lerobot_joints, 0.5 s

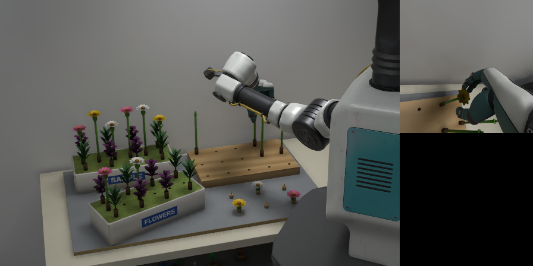R joints 39 33 54 -16 -86 65, 472 -641 146, -12 -9 -99, 5 -100 9, 40, tips 15 19 124, 24 75 126, 6 75 125, -10 40 66, -21 39 59. Torso joints 376. Base. Camera -162 1010 989, 40 -80 -46, -90 -44 -2
{"j1.pos": 39.3, "j2.pos": 33.1, "j3.pos": 53.9, "j4.pos": -15.7, "j5.pos": -85.7, "j6.pos": 65.2, "grip.pos": 42, "thumb_x.pos": 15.4, "thumb_y.pos": 19.2, "thumb_z.pos": 124.5, "index_x.pos": 23.8, "index_y.pos": 74.7, "index_z.pos": 125.7, "middle_x.pos": 6.4, "middle_y.pos": 74.5, "middle_z.pos": 125.3, "ring_x.pos": -9.6, "ring_y.pos": 39.9, "ring_z.pos": 65.8, "little_x.pos": -20.9, "little_y.pos": 39.3, "little_z.pos": 59.1, "t1.pos": 375.5, "forward.pos": 0.0, "left.pos": 0.0, "turn_left.pos": 0.0}

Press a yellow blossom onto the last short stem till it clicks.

{"j1.pos": 40.0, "j2.pos": 33.9, "j3.pos": 58.1, "j4.pos": -14.6, "j5.pos": -89.6, "j6.pos": 63.9, "grip.pos": 46, "thumb_x.pos": 15.5, "thumb_y.pos": 17.3, "thumb_z.pos": 124.4, "index_x.pos": 23.7, "index_y.pos": 76.3, "index_z.pos": 125.6, "middle_x.pos": 6.4, "middle_y.pos": 76.1, "middle_z.pos": 125.3, "ring_x.pos": -9.7, "ring_y.pos": 39.9, "ring_z.pos": 65.8, "little_x.pos": -21.5, "little_y.pos": 39.6, "little_z.pos": 59.3, "t1.pos": 375.5, "forward.pos": 0.0, "left.pos": 0.0, "turn_left.pos": 0.0}
